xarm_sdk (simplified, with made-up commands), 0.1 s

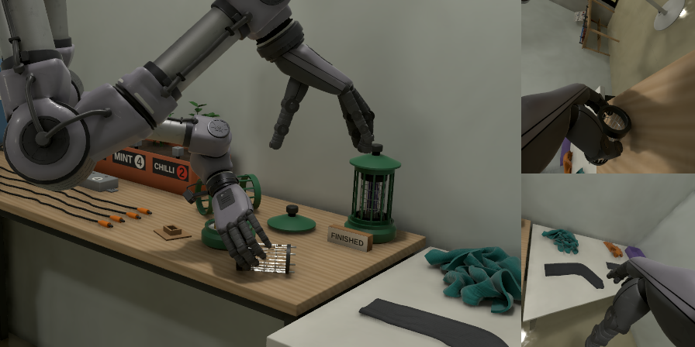R 452 -217 1140, 0 0 -100, 100 0 0, 96, tips 15 -12 123, 26 105 124, 5 106 125, -16 106 122, -40 102 103. L 410 154 831, 56 -11 -82, 21 98 0, 48, tips 15 -15 124, 23 -77 125, 5 -79 125, -13 -76 122, -34 -75 110. Base. Camera 239 -1232 1362, 13 96 -25, 99 -12 4
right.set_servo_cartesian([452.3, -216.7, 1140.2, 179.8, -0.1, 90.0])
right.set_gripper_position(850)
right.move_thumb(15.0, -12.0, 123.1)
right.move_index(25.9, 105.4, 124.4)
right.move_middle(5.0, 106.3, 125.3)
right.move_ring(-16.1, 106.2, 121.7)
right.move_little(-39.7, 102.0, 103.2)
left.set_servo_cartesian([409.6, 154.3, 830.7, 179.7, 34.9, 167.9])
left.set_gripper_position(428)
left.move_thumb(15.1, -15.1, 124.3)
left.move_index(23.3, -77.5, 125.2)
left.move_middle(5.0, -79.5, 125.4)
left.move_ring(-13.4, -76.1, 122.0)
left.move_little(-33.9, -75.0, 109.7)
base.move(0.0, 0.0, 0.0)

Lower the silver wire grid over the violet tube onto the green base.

left.set_servo_cartesian([409.6, 154.3, 834.7, 179.7, 34.9, 167.9])
left.set_gripper_position(287)
left.move_thumb(17.1, -44.1, 117.8)
left.move_index(22.3, -62.5, 122.7)
left.move_middle(5.0, -69.5, 123.4)
left.move_ring(-13.4, -71.6, 121.0)
left.move_little(-33.8, -73.3, 109.7)
base.move(-0.1, 0.0, 0.0)
